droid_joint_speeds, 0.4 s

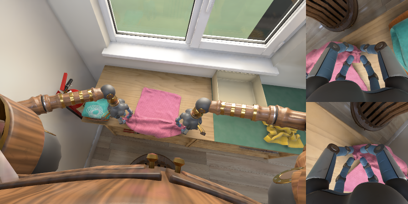R joints 56 67 -131 115 58 -61 -7, 421 -153 874, -11 16 -98, 19 97 14, 35, tips 0 -28 179, 27 0 178, 0 28 178, -27 0 179. L joints 76 63 -128 114 59 -68 -25, 423 270 872, -11 -16 -98, -26 96 -13, 36, tips 0 28 179, 28 0 178, 0 -28 178, -28 0 178. Torso joints 555. Base. Camera 100 11 1780, 46 7 -88, 15 -99 0

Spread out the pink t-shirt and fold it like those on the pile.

[0.02, 0.02, 0.00, 0.03, 0.00, 0.00, -0.01, 0.83, 0.000, 0.000, 0.000, -0.004, -0.001, 0.000, 0.000, 0.000, 0.000, 0.000, 0.000, 0.000, 0.01, 0.02, 0.01, 0.02, 0.00, 0.00, -0.01, 0.97, 0.000, -0.031, -0.014, -0.044, 0.000, -0.021, 0.000, 0.044, -0.021, 0.044, 0.000, -0.020, 0.000, 0.000, 0.000, 0.000]
